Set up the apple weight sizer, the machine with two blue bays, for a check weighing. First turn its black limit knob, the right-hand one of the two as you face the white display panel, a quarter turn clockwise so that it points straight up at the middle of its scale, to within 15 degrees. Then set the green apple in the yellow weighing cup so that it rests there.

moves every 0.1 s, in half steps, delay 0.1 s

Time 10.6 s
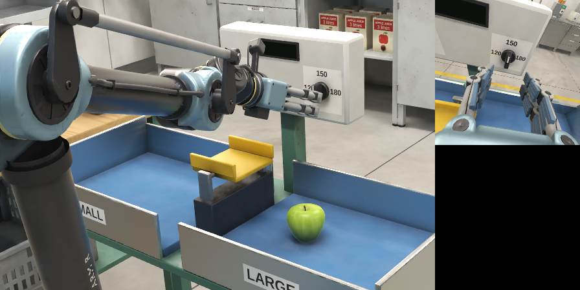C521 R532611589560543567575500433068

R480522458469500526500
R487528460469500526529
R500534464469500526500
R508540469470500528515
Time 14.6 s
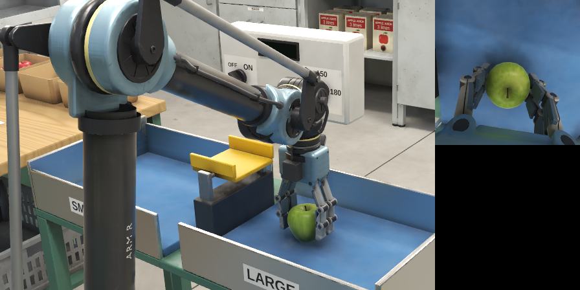C521 R533665565500600499575499433072

hold
hold
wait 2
R498478501
R498454501
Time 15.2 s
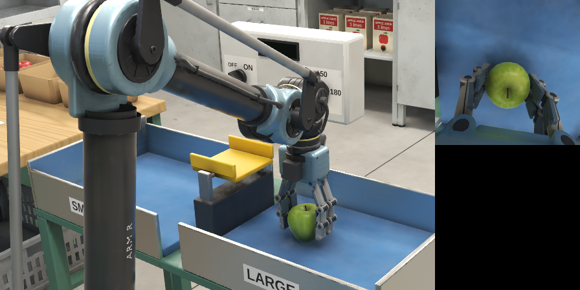C521 R533665566500600499575499433071

R491422505
R485398512
R475388520
R468394529
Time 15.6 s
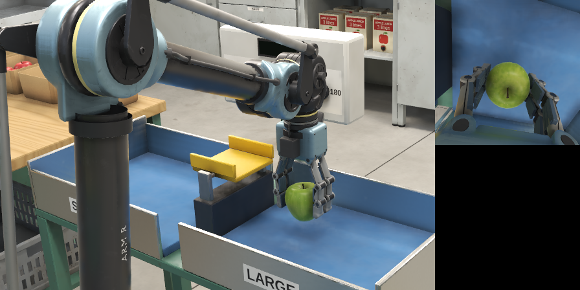C521 R532651567500600499575499433071

R457402539
R447412547
R434432558
R422454567
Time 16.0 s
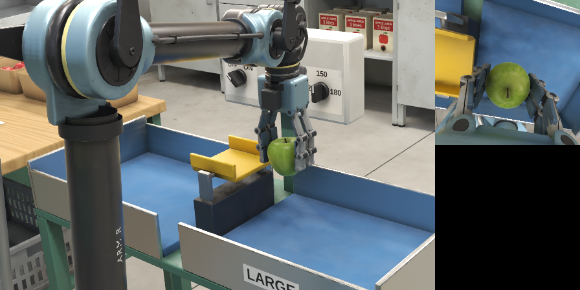C521 R524630574500600499575499433071

R418476573
R419494570
R430514560
R445530548
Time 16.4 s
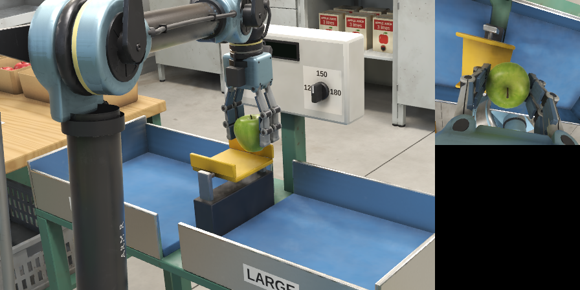C521 R508624588501600499575499433071

R466542529
R482544515
R493530505
R496514501
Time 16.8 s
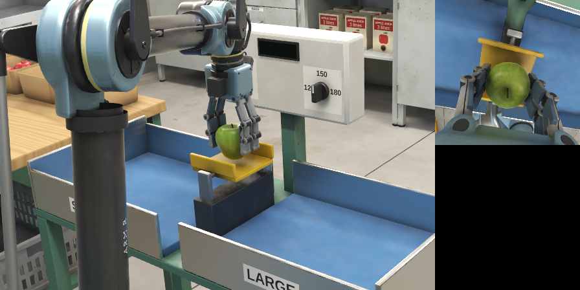C521 R500632595500600499575499434071

R497504499
hold
hold
R497498499
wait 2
R498498501
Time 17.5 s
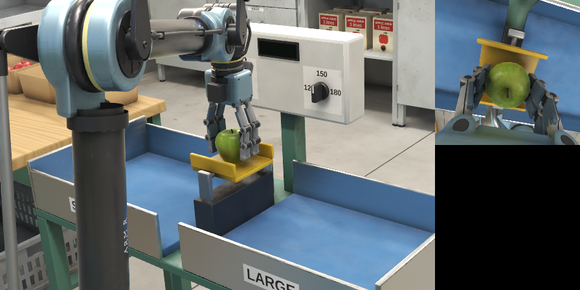C521 R500634595500600499575499433071

R498498501500500500531
hold
hold
hold
hold
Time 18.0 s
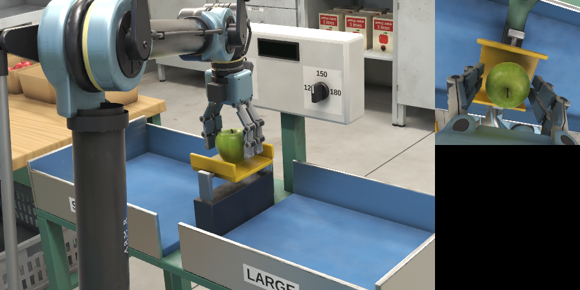C521 R500634595500600499575500433102

R497482499
R497460499
R496432499
R495412498
